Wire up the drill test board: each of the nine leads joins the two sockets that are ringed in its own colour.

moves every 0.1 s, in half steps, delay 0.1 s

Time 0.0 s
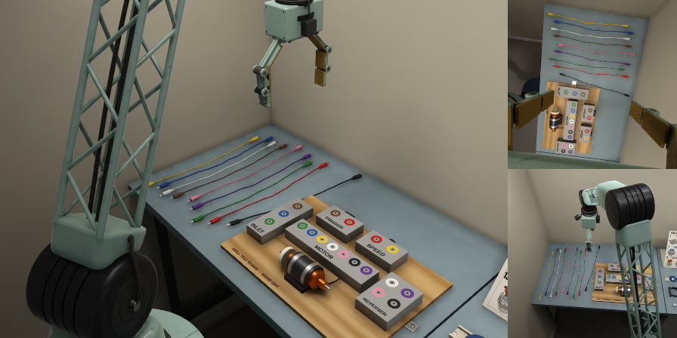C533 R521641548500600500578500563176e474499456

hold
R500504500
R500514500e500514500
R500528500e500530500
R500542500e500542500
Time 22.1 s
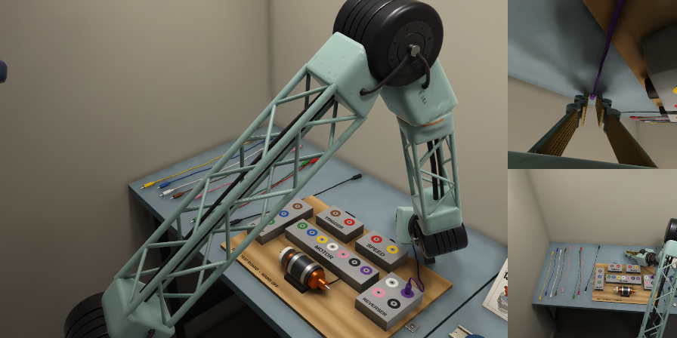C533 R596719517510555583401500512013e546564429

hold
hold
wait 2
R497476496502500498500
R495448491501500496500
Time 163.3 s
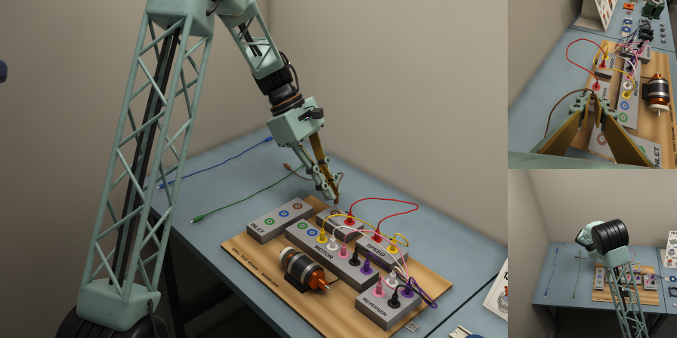C533 R543698522542584466434503425011e474544472

hold
hold
R500514500
R500528500
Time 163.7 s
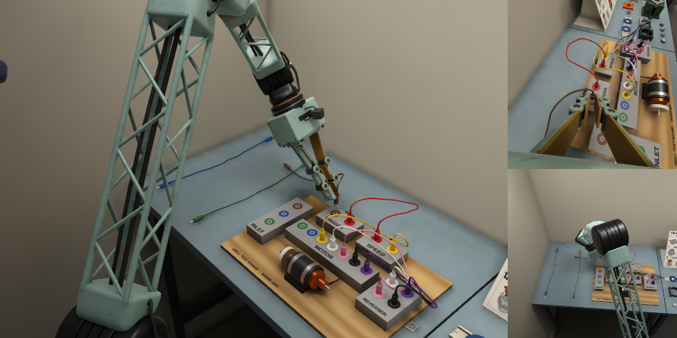C533 R543698522542584466434503425011e475544473

R500534500
R500526500
R500514500
hold
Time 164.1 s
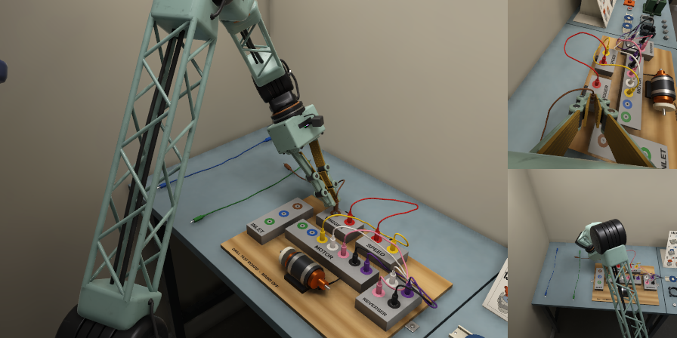C533 R543704522542584465434503425011e476547476

hold
R500512500
R500520500
R500526500
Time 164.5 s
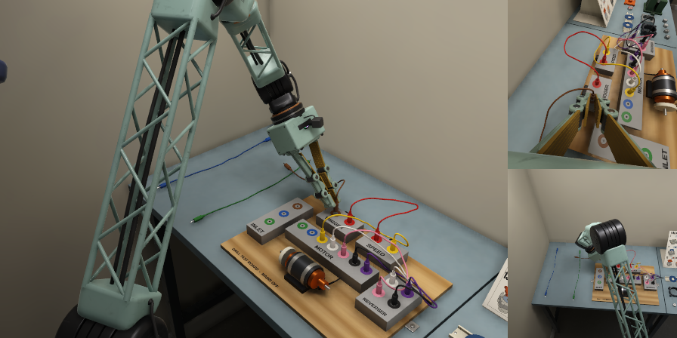C533 R543704522542584466434503425011e476547476

R500526500
R500526500
R500518500
hold
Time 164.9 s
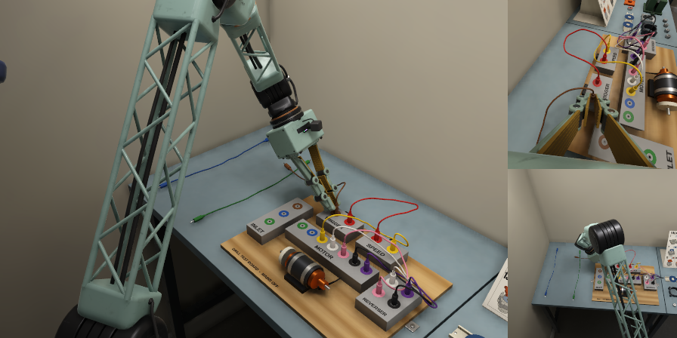C533 R543707522544583465434503425011e476549479

hold
R500506500
R500498500
R500494500
hold
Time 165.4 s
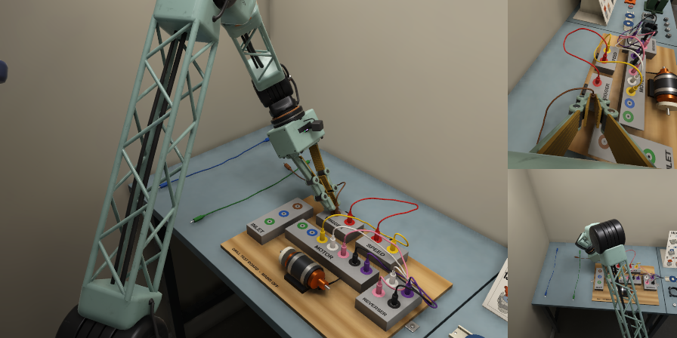C533 R543706522542584466434503425011e476548478

R500496500
hold
R500500500500500500500
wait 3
R500500500500500500519
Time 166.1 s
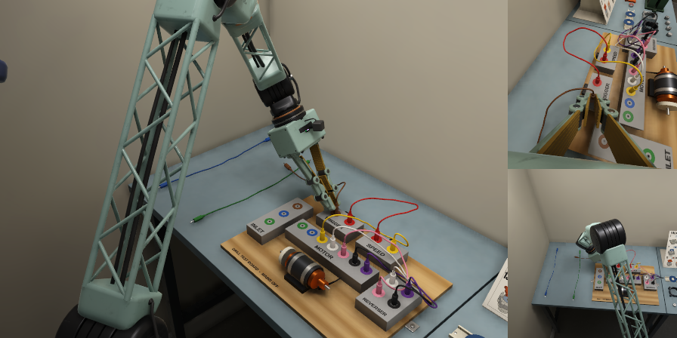C533 R543706522542584466434503425011e477548477

hold
hold
hold
hold
hold
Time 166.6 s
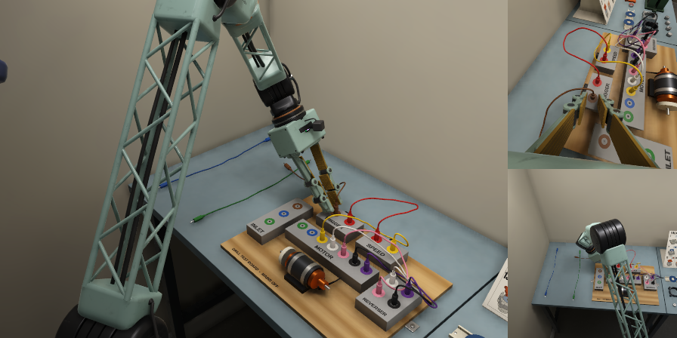C533 R543706522542584466434503425031e477548477

R498498500
R487486508502498498500
R473468520504494497500
R457442537510494502500
R449424549520498511500
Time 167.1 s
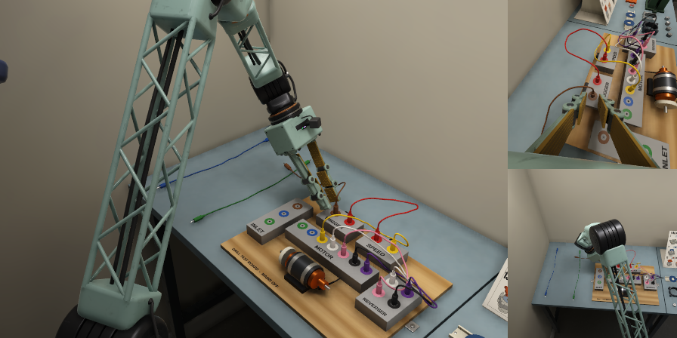C533 R541703524543584468435504424030e474546475

R453418552530506526500
R466422552536512539500
R484436551542516546500
R492450554544516548500
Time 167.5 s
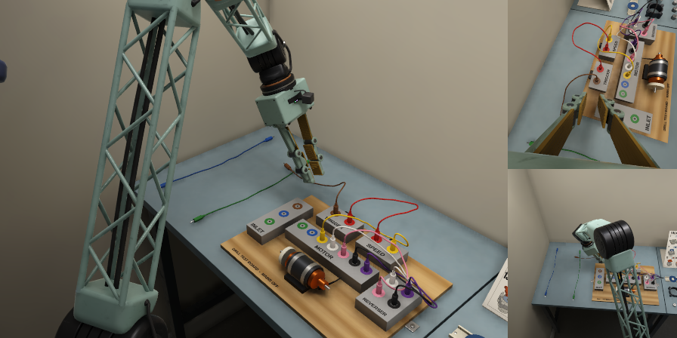C533 R531688534530594483432509427031e470536462

R499470557544514546500
R503484560543512542500
R505500560543514540500
R507512558542514536500
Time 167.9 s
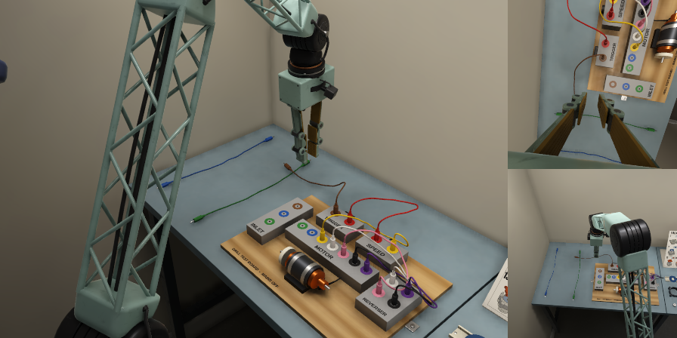C533 R530680545500600510423506437031e478533451

R505524556541516532500
R500530555539516528500
R496536553536516525500
R492546554532518521500
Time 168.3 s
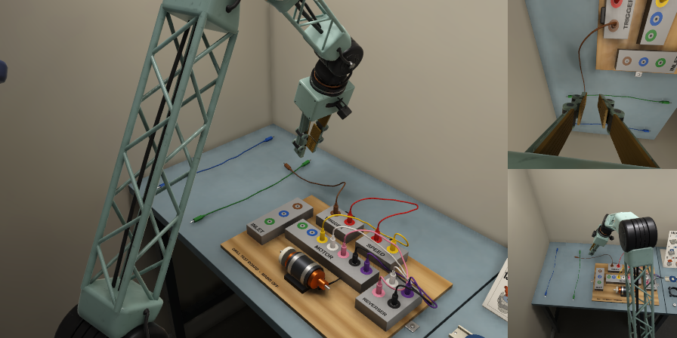C533 R530684557481591536415504447031e489536451

R490554550529518518500
R488564551525518514500
R490564542518516509500
R492556526509512507500
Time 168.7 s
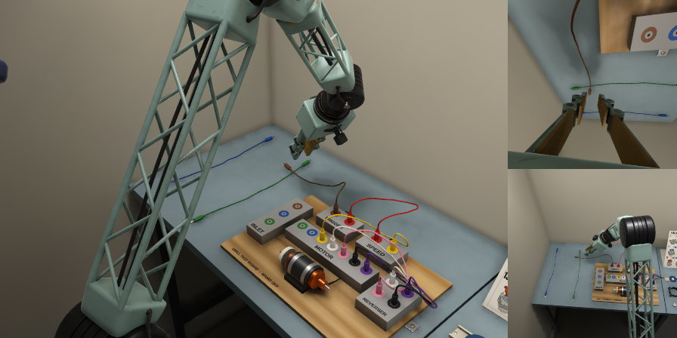C533 R528695568476580555409501458031e497543457

R498538510
R501518504502504502500
hold
hold
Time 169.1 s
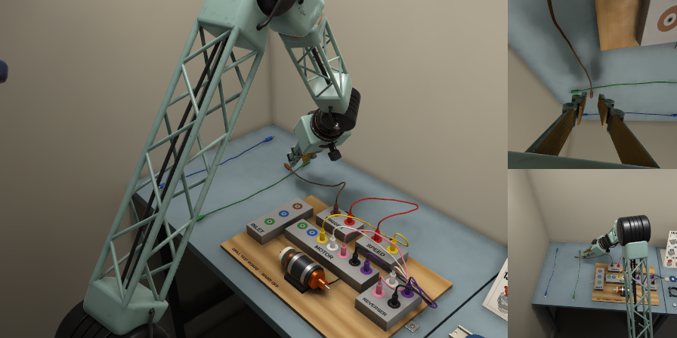C533 R527703572476577560407500463031e500547462

hold
R493508519507496503500
R486518539515492508500
R482534553526490514500
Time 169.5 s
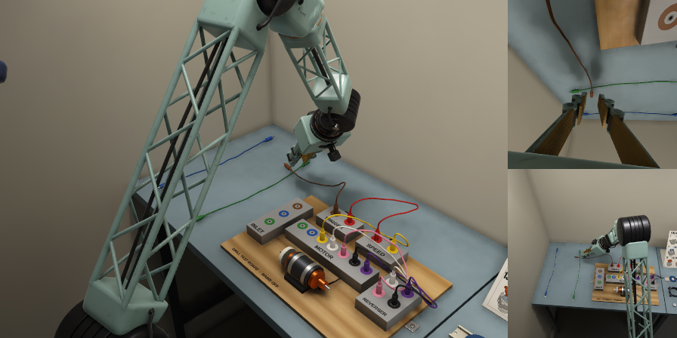C533 R526703573476576561407500463031e500548463

R482538553535492517500
R486548551534496513500
R487552545528498510500
R491546530515498506500
